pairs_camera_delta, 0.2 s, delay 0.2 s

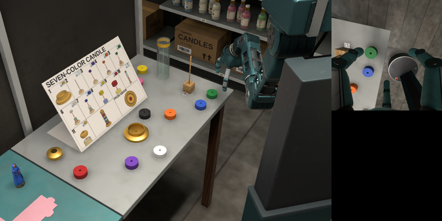R 272 -137 1720, 0 69 72, 62 57 -54, 116, tips 0 -68 153, 56 33 153, -56 33 153. Base. Camera 1114, 1 -77 -64

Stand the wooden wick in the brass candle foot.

position x=-64 y=-71 z=+1 rotation rx=-2.1 ry=-7.4 rz=-5.6 grip=-29 thumb thumb_x=+0 thumb_y=+12 thumb_z=+0 index index_x=-15 index_y=-9 index_z=+0 middle middle_x=+15 middle_y=-9 middle_z=+0 | base forward=+0 left=+0 turn_left=+0.0
